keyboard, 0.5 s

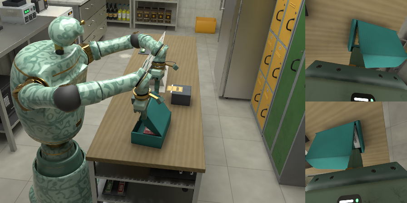R -10 689 1004, 8 97 22, -25 23 -94, 0. L 46 689 1225, -3 97 -23, -24 -23 -94, 0. Base. Camera 858, 2 52 85, 100 -4 0

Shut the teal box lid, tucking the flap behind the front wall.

R> d67 r25 s18 k2 e1 l5 L> d67 r26 s17 k2 q1 l5
